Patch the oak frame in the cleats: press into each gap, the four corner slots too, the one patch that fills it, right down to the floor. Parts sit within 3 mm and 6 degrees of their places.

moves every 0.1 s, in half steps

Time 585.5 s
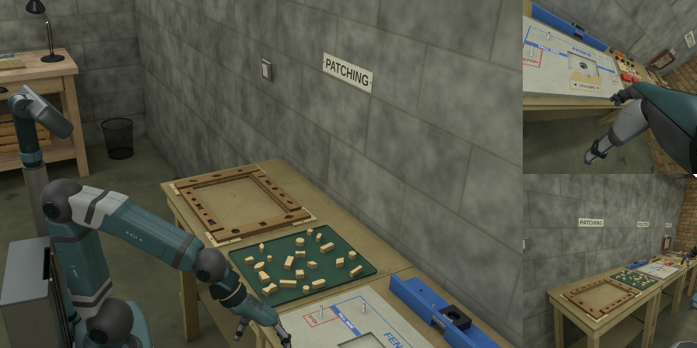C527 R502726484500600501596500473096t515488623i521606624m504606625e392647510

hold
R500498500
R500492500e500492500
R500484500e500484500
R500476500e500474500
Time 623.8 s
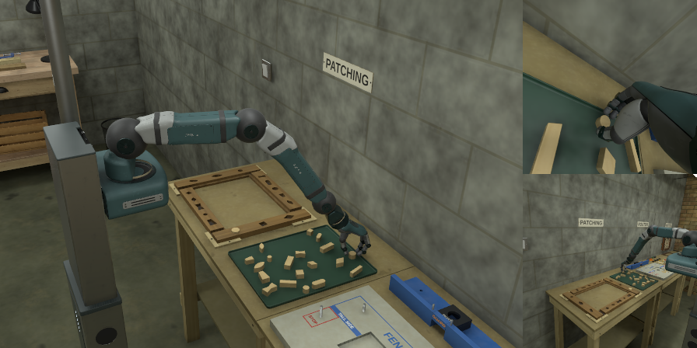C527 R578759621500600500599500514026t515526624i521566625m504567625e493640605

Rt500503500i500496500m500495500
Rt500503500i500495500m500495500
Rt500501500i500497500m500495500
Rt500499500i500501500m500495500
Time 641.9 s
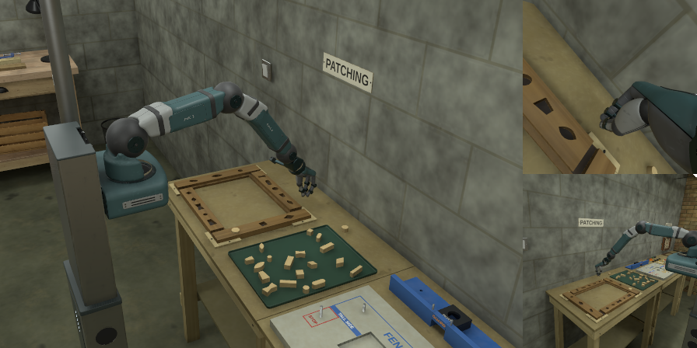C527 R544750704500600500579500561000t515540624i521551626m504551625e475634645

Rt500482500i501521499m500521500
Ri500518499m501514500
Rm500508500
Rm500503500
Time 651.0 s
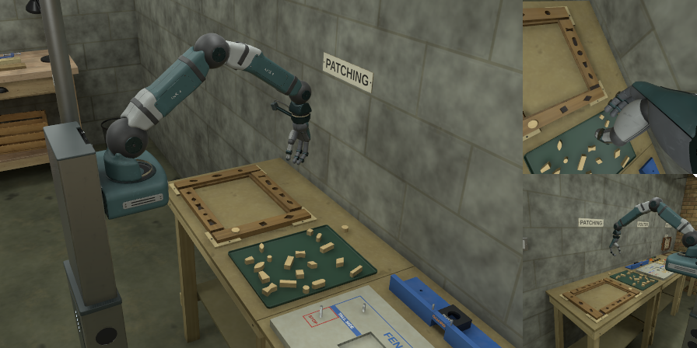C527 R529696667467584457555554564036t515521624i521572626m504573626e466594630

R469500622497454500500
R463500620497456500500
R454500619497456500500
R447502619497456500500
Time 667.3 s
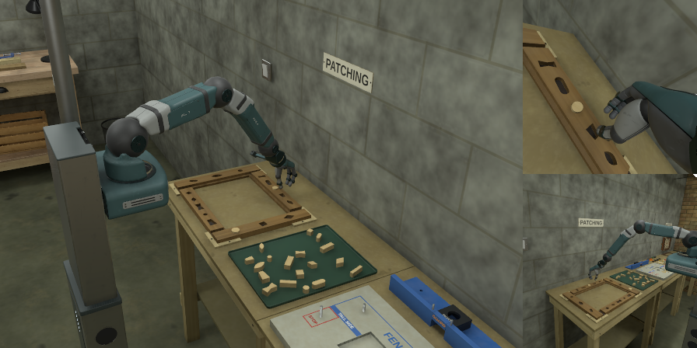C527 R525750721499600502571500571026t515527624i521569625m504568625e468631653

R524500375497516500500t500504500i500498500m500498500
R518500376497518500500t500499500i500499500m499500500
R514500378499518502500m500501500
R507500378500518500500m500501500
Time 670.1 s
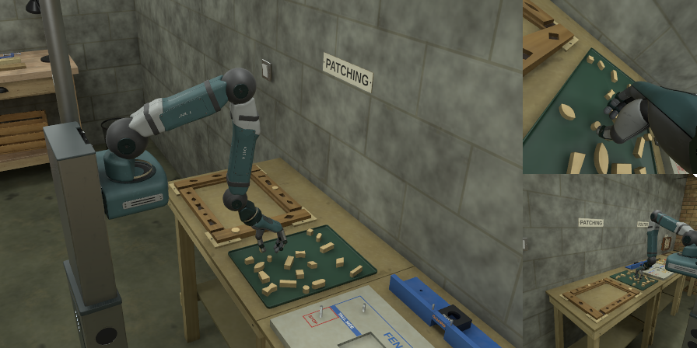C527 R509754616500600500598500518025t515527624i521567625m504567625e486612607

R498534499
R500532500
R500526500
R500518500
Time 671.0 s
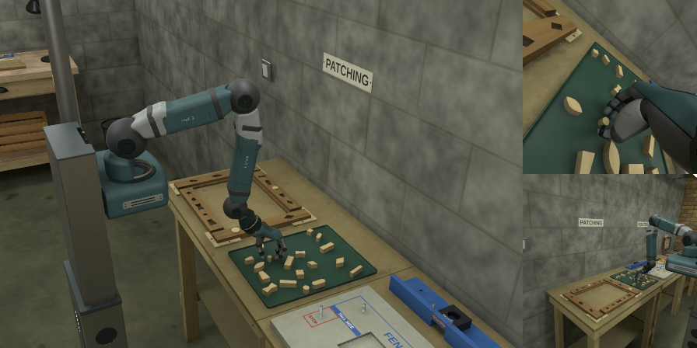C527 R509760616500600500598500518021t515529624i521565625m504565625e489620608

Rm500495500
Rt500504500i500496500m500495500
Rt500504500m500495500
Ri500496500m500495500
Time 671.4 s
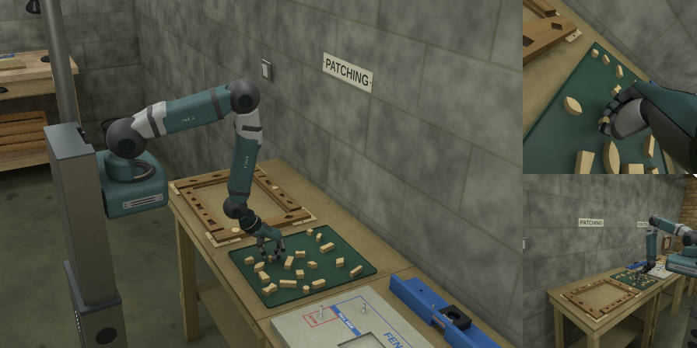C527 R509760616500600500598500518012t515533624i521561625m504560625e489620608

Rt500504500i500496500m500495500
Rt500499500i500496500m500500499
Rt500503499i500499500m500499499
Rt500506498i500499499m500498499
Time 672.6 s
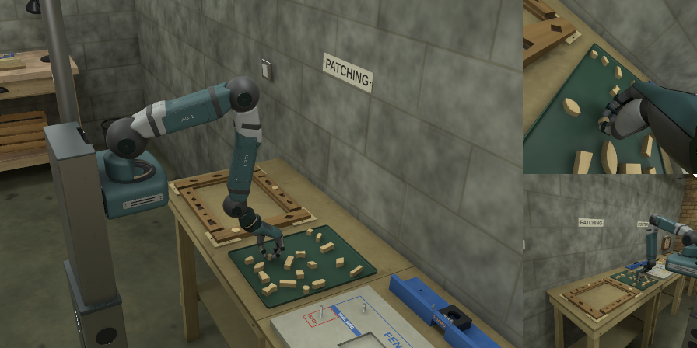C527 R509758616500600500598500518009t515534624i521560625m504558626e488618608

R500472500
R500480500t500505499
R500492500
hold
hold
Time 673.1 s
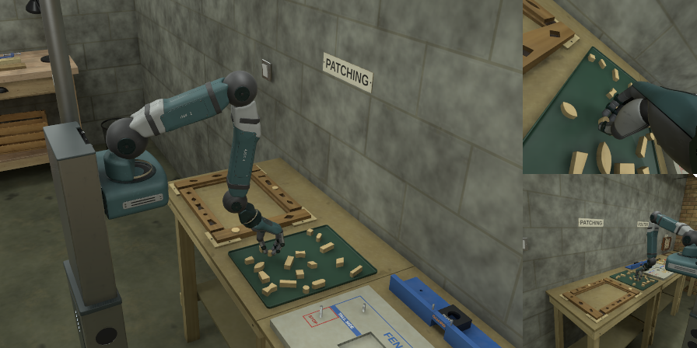C527 R509755616500600500598500518009t515534624i521560625m504558626e487614608

R495484514500494500500i499497499m500497499
R488470535500488500500
R476472566498478499500
R464486594497470500500i500497499
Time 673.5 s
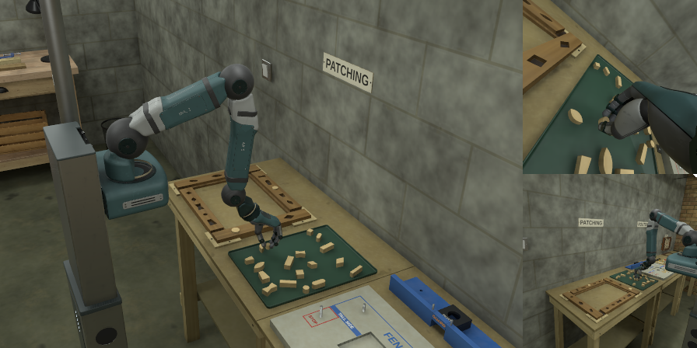C527 R506750622500600499597500526009t515534624i521560625m504557626e484610613

R453494609497464500500
R443498614498462499500
R432500611498462499500
R425500608500462500500
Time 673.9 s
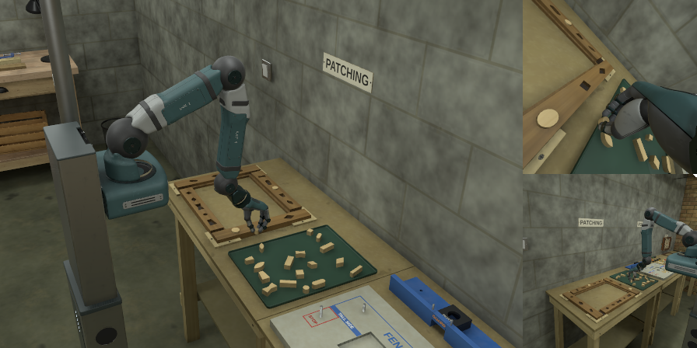C527 R496750644501600498586500550009t515534624i521560625m504557626e477609630

R420500605500462500500
R414500599498460499500
R407500591498460499500
R402500585500462500500
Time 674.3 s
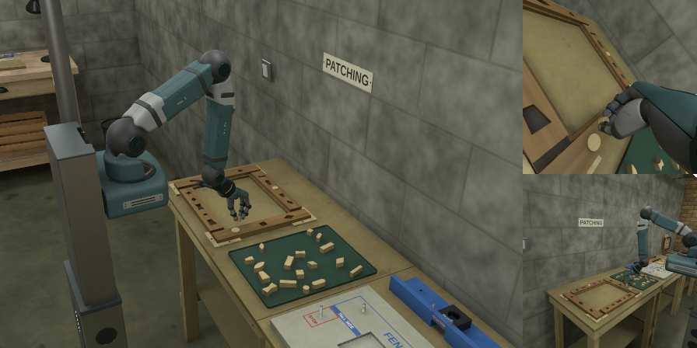C527 R481750661503600497572500570009t515534624i521560625m504557626e465609646

R396500579500462500500
R394500572500462500500
R397500560501462498500
R405502549501466498500
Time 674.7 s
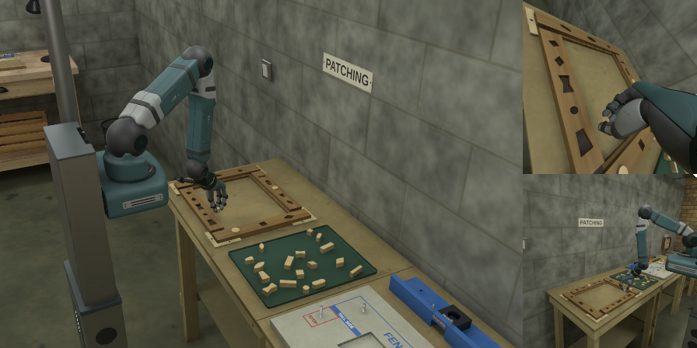C527 R459750677505600497548500588009t515534624i521560625m504557626e450609658

R431508532500476500500
R457514519499488502500
R479514510
R492512504502498501500
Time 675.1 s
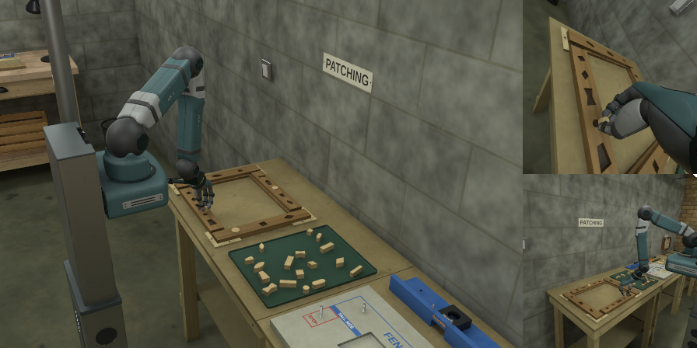C527 R449752681505600497537501593009t515534624i521560625m504557626e443611663

hold
hold
R500500500500500500500
hold
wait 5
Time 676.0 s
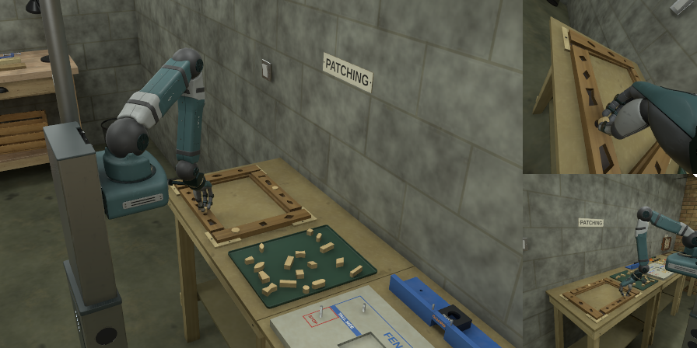C527 R449753682505600498537500593009t515534624i521560625m504557626e443612664

R501504498502504501500
R501510498502506504500
R500512500
R500510500
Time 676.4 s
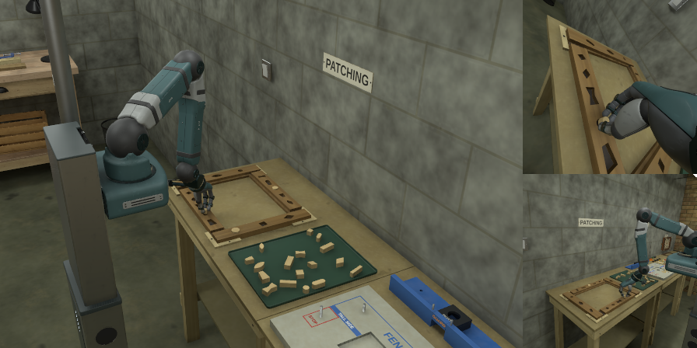C527 R449755682504600498539500592009t515534624i521560625m504557626e444614664

R500508500
R502506501
R500504500
R500502497
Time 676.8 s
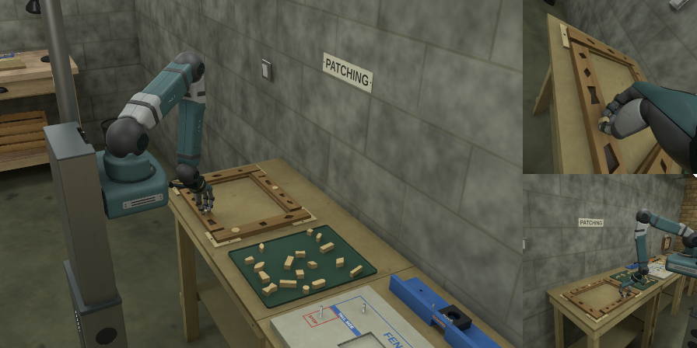C527 R449756682504600498539500592009t515534624i521560625m504557626e444615665

R500502497
R500502500
hold
hold
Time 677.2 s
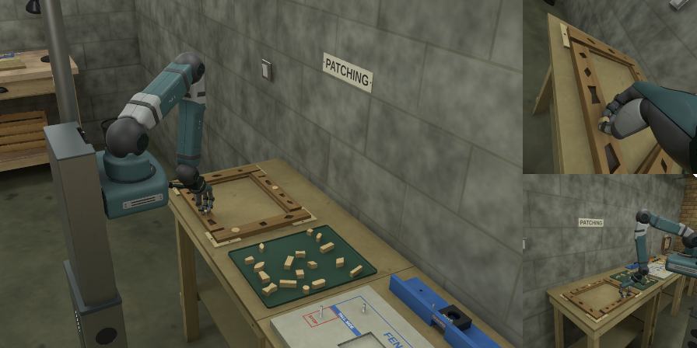C527 R449756682504600498539500592009t515534624i521560625m504557626e444616665

hold
hold
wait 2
Rt499505499
hold
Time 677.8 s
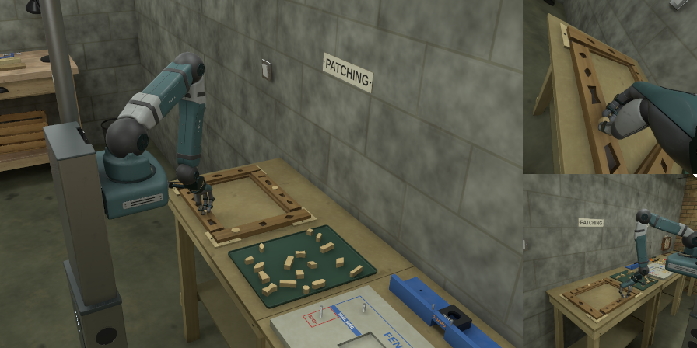C527 R449756682504600498539500592009t515534624i521560625m504557626e444616665

hold
R501502498
R501504498
R500506500
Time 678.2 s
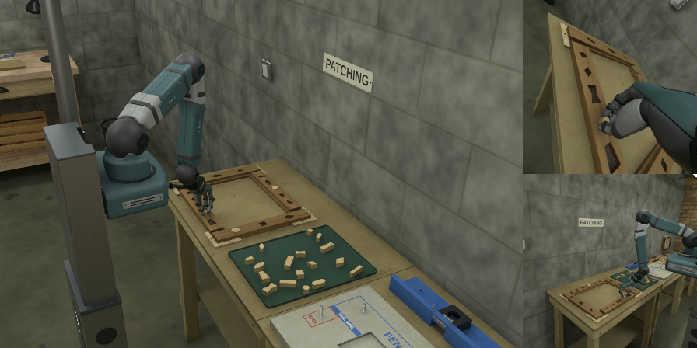C527 R449757682504600498539500592009t515534625i521560625m504557626e444616665

hold
R500502500
hold
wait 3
Rt500503499i500499500m500499499
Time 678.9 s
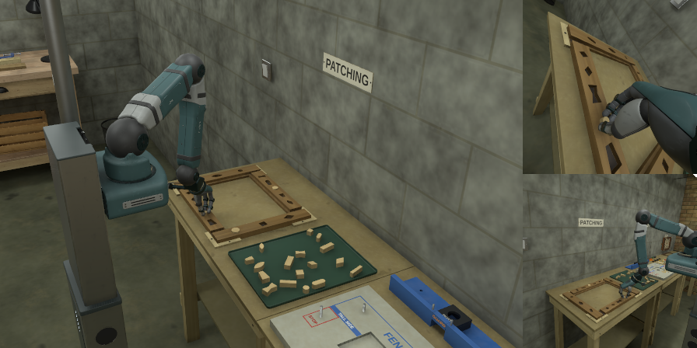C527 R449757682504600498539500592009t515534625i521560625m504557626e444617665

Rt500499500i500499500m500499500
Rt500498500i500502500m500502500
Rt500496500i500504500m500504500
Rt500491500i500510500m500511499
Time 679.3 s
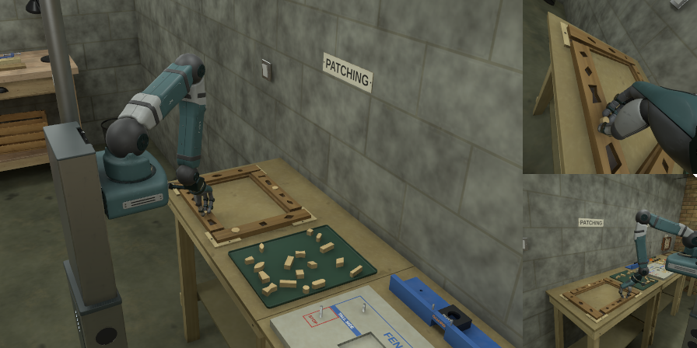C527 R449757682504600498539500592013t515532625i521561625m504559626e444617665

Rt500493500
Ri500504500
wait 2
Rm501500500
hold
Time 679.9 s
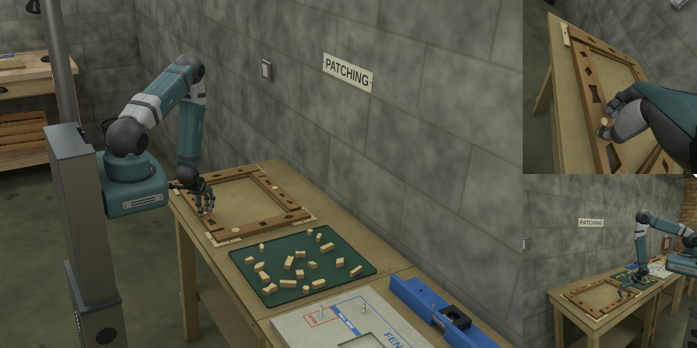C527 R449757682504600498539500592028t515525625i521568625m504569625e444617665

hold
R500498500
R500494500
R502488501
R503480502
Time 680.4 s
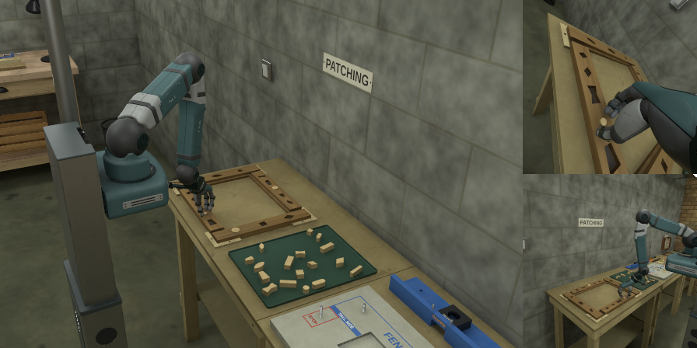C527 R449756682504600498539500592028t515525625i521568625m504569625e444616665

R506480512
R513488526
R517500529500502500500
R510510517
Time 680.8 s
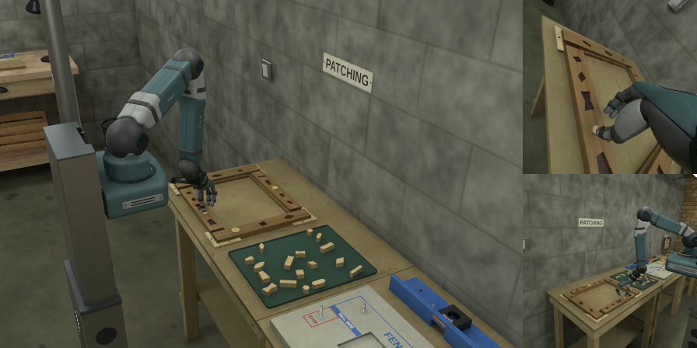C527 R451753685504600498539500592028t515525625i521568625m504569625e444613664

R504514505
R500514500
R500510500500500500500
hold
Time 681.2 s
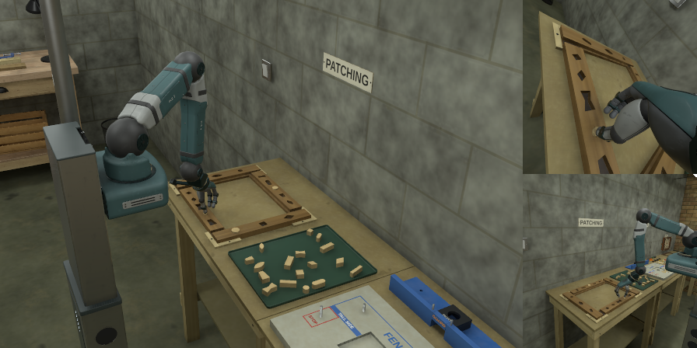C527 R452756686503600498540500592028t514525625i521568625m504569625e444615665

R500504500
hold
Rt501501499
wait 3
R500490500
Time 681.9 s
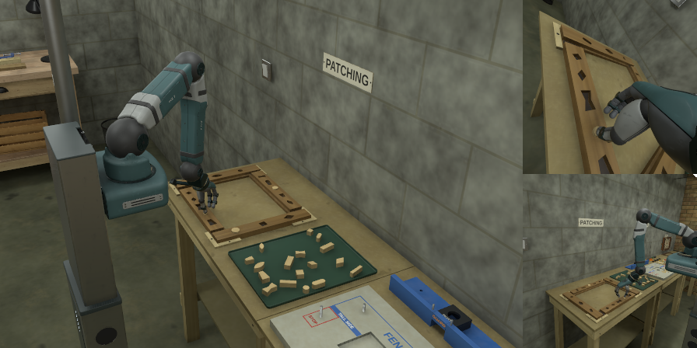C527 R452756686503600498540501592028t514525624i521568625m504569625e444615665

R500476500t502501500
R500468500t501500500
R501468498
R500480497
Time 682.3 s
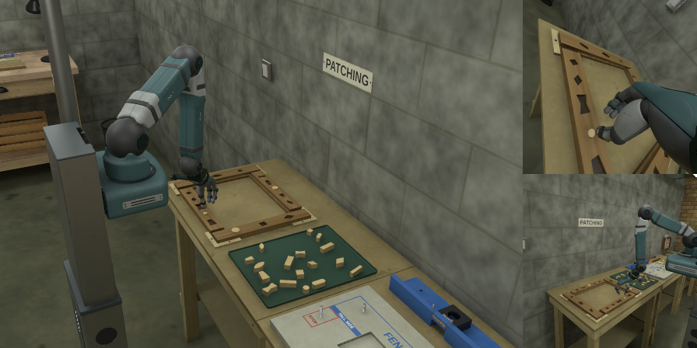C527 R452750686503600498540500592028t516526624i521568625m504569625e443610663

R500492500t499500500
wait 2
Rt500499501i500502501m500499500
Rt500491502i499511502m500492496
Rt500478502i497524502m500481479
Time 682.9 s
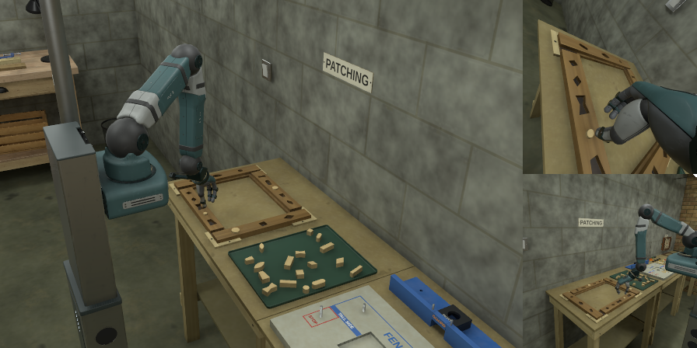C527 R452750686503600498540500592031t515523625i521572626m504567624e443609662

Rt500471500i495528499m501476460
Rt500472498i495526496m502485458
Rt500481497m501495472
hold
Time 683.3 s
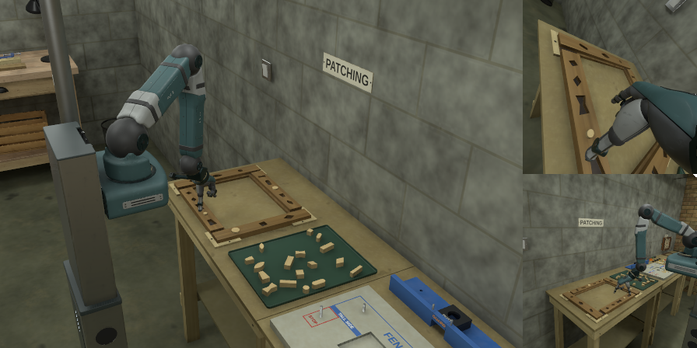C527 R452750686503600498540500592070t515490624i515605624m506544577e443609662

Rm500500496
hold
R508500496500504500500t500511501i500489501
R522500486502510501500i500489502
R546500469502522504500t500514501i500486501
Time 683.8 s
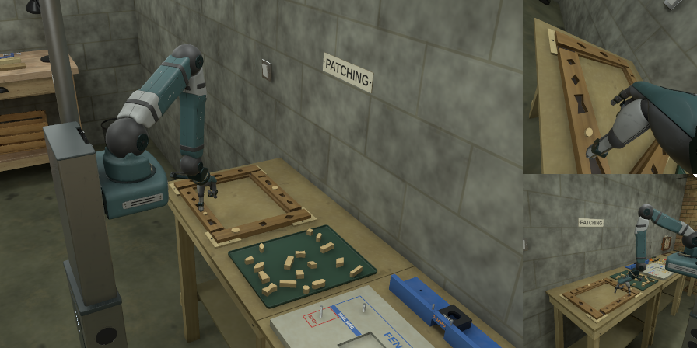C527 R453750685503600499543500590059t515496624i515596625m506544575e445609661

R571500447504536508500t500512500i500487500
R589500428506548509500t500512500i500489500
R594502414508554510500t500513500i500489500
R592502406509556508500t500512500i500488500
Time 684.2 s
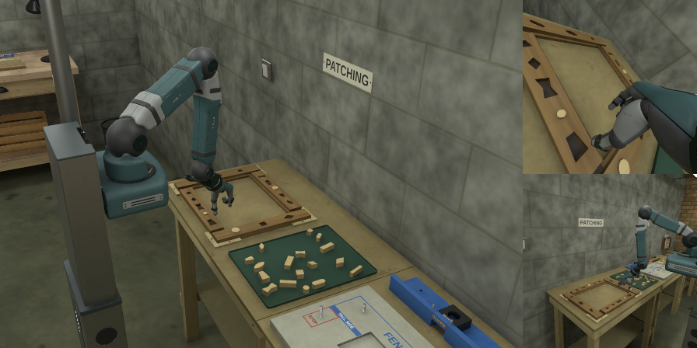C527 R469750673497600503568500573038t515511624i515583626m506544575e458609653

R587502400510556507500t500510500i500488500
R579500394510554507500t500508500i500495500
R572500389511554505500t500502500i500496500
R566500385512556504500t500502500
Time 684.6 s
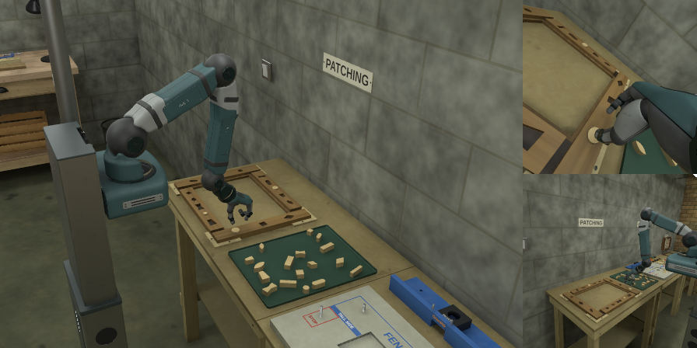C527 R483750656494599511589501546023t515521625i515573626m506544575e473611638

R556502381512556504500i500496499m500500499
R547502379513554502500t500505499i500493499m500500497
R539502378512554501500t500502500i500497500m500500499
R530502377513554499500i500502500m500500501
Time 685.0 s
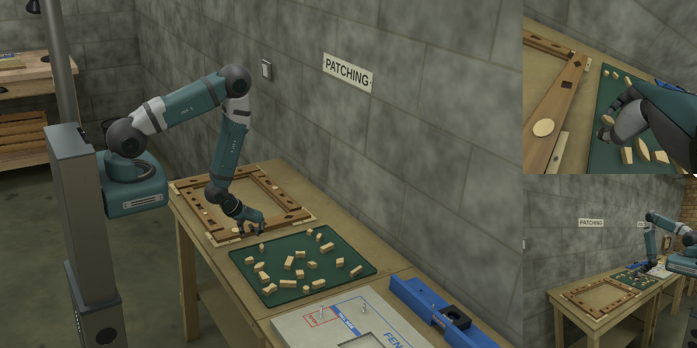C527 R494750633498598522600500509018t515523624i515568625m506544573e483613619

R521502376514554498500
R512502377514554498500
R505502384512552496500
R500500402511542495500
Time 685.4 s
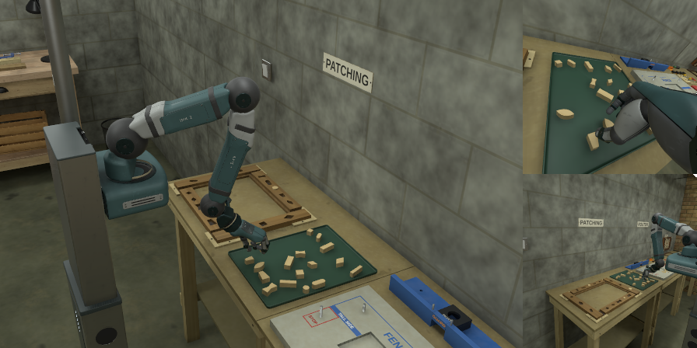C527 R498750607510595531594501467019t515523625i516571625m506544574e489617599

R496500429506530495500
R497500459504518498500
R498502482
hold
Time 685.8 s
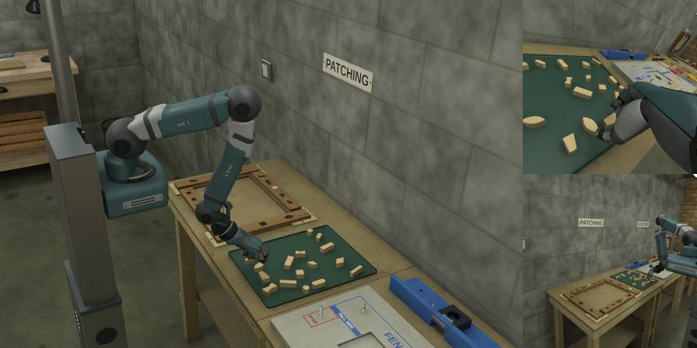C527 R498751598517593532588501453019t515523625i516571625m506544574e490619590

hold
hold
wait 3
R504500508500496500500
R509502518500494500500
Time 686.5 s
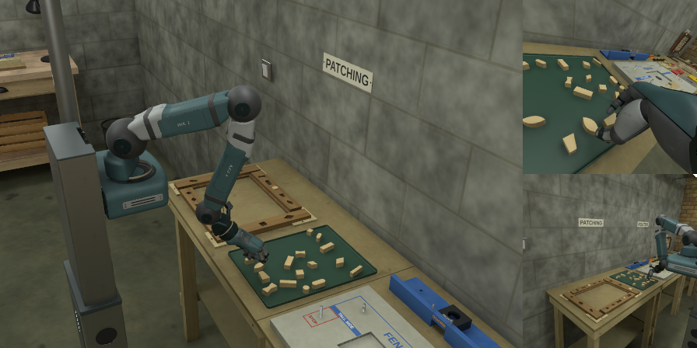C527 R498751598517593532588500453019t515523625i516571625m506544574e490619590

R513512526500492500500
R512524528500490500500
R508534520
R504538508
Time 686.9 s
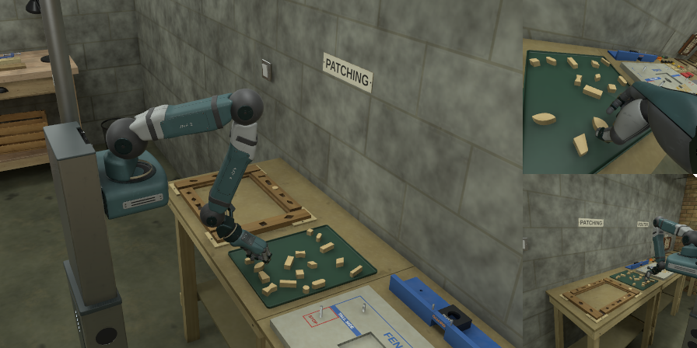C527 R500756603515593533591500458019t515523625i516571625m506544574e491623595

R500532503
R500522500
R500512500
hold
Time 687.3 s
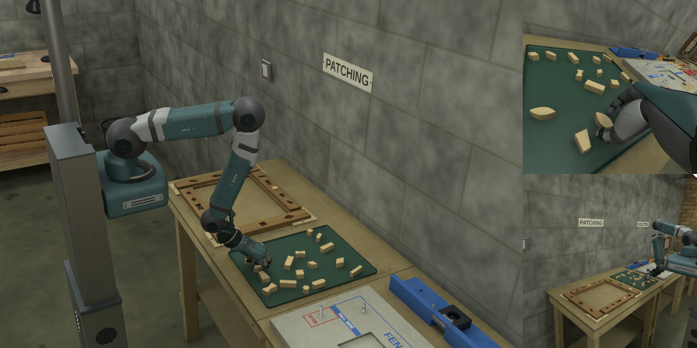C527 R500760603515593533591500458019t515523625i516571625m506544574e492628595

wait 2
Rt500506500i499497501
hold
Ri500496500
Rt500505500i500493500
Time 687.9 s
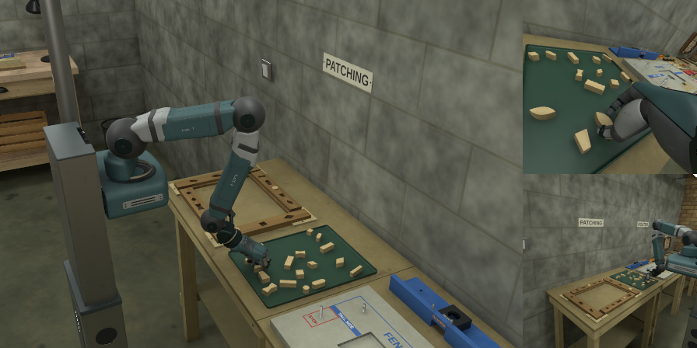C527 R500760603515593533591500458013t515528625i515569626m506544574e492628595

Rt500504500i500493500
Rt500504500i500494500
Rt500502499i500496499
Rt500504498i501495498m500500498
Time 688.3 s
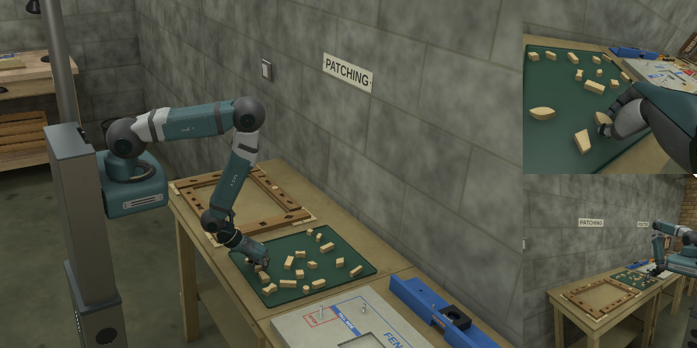C527 R500760603515593533591500458009t515530625i515564626m506544574e492628595

Rm500500497
Rt501507499i501494499m500500497
Rt501506499m500500497
hold
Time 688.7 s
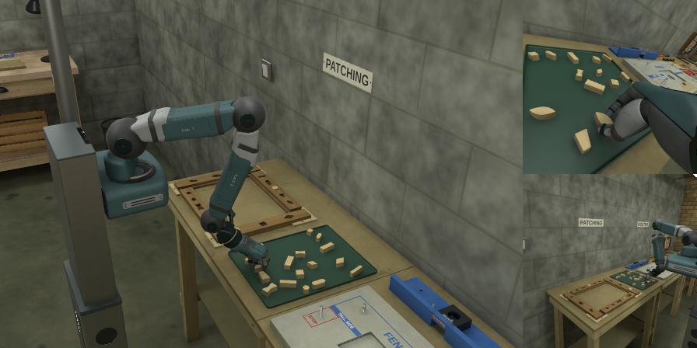C527 R500760603515593533591500458008t515530624i515563626m506544571e492628595

Rm500500497
hold
hold
R500500500497496500500
R502500501493492503500
